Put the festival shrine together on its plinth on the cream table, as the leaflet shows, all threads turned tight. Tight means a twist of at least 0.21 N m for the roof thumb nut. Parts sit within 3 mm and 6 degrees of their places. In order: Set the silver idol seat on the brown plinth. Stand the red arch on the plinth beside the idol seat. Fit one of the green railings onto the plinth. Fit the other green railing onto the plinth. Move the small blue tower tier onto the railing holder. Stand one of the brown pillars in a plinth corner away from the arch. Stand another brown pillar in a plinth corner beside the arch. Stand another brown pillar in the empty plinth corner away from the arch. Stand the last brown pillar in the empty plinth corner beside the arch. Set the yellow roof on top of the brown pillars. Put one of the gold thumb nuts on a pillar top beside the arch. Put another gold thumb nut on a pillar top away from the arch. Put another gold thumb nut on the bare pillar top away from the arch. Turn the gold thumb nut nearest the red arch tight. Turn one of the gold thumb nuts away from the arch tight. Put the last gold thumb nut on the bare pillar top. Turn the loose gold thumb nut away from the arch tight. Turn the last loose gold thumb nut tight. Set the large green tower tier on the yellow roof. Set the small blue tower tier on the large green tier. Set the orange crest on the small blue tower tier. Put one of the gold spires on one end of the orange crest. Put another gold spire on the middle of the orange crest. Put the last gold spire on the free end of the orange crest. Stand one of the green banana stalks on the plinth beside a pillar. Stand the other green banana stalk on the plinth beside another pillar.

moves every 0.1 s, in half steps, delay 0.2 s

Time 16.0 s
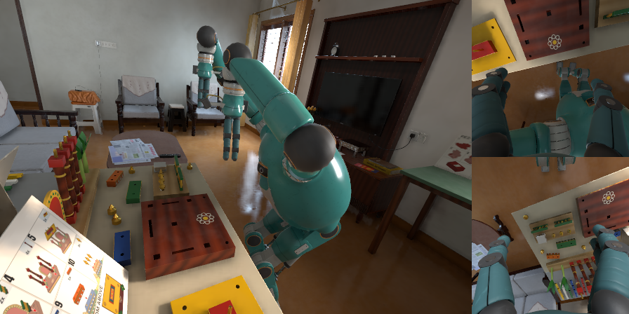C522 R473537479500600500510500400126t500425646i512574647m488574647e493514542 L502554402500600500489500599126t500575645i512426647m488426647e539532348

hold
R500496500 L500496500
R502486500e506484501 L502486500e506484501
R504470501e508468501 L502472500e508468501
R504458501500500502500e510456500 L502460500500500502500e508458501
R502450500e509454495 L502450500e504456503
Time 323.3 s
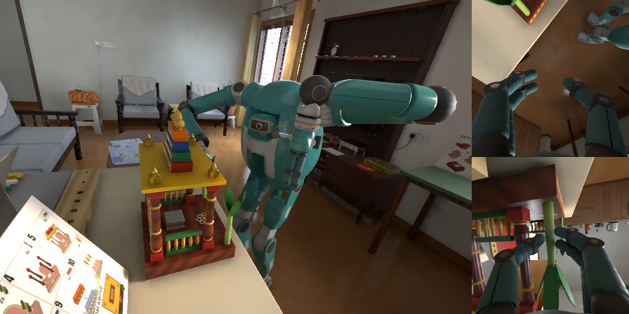C522 R483609445518537409598497519018t500481646i512515647m488516647e442563565 L548566382500600500545500589040t500529645i512472646m488472646e623508386

R513496583
R517498570
R516498549
R510500526
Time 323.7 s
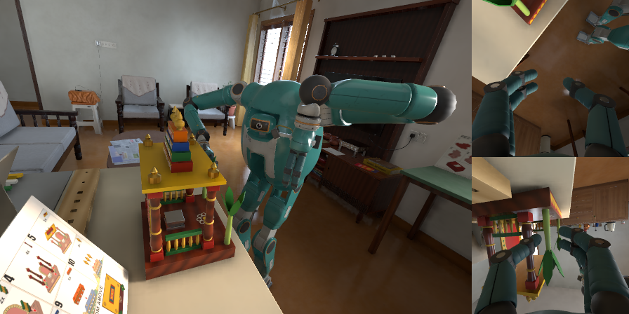C522 R483608463518537409598497518027t500477646i512521647m488521647e447560582 L548566382500600500545500589040t500529645i512472646m488472646e623508386

hold
hold
hold
hold
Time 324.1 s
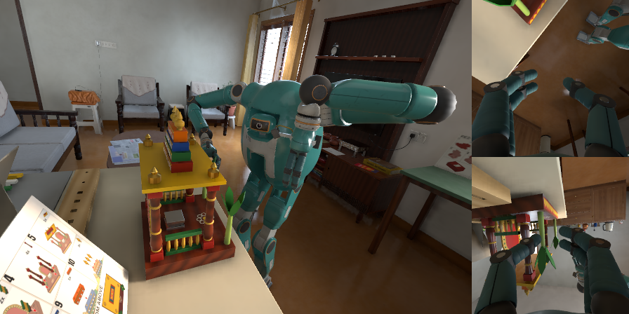C522 R485607468519536409598497519027t500477646i512521647m488521647e449559586 L548566382500600500545500589040t500529645i512472646m488472646e623508386

hold
hold
hold
hold
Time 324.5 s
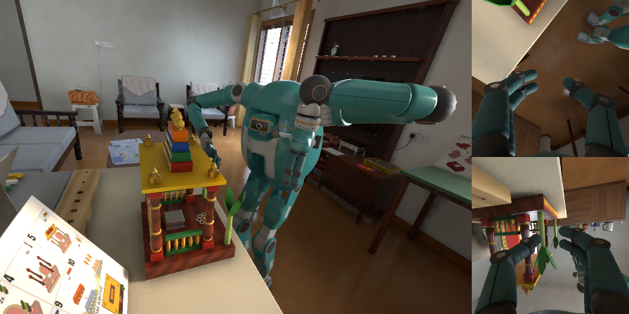C522 R485607468519536409598497519027t500477646i512521647m488521647e449560586 L548566382500600500545500589040t500529645i512472646m488472646e623508386

hold
hold
hold
hold
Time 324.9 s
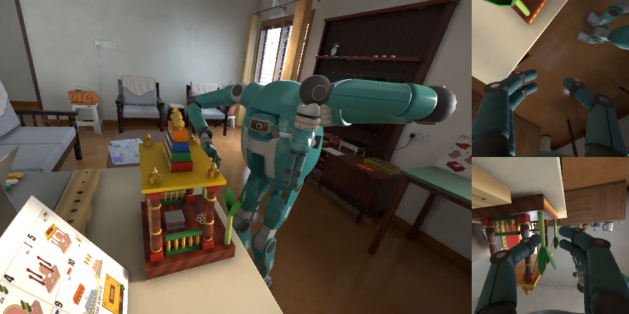C522 R485607468519536409598497519027t500477646i512521647m488521647e449560586 L548566382500600500545500589040t500529645i512472646m488472646e623508386

hold
hold
hold
hold
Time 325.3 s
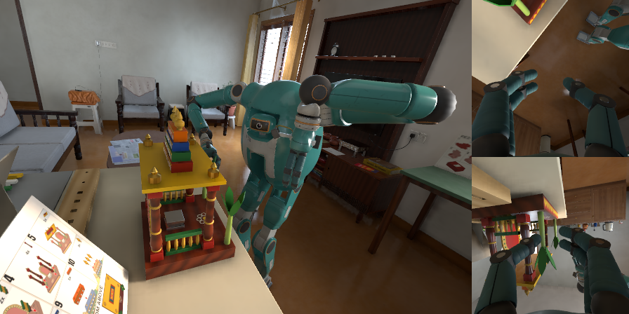C522 R485607467519536409598497519027t500477646i512521647m488521647e449560586 L548566382500600500545500589040t500529645i512472646m488472646e623508386

hold
hold
hold
hold
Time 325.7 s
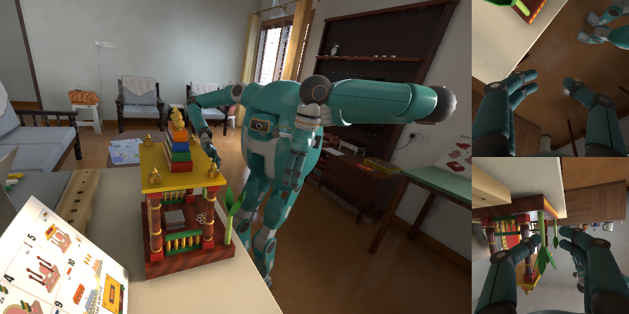C522 R485607467519536409598497519027t500477646i512521647m488521647e449560586 L548566382500600500545500589040t500529645i512472646m488472646e623508386

done
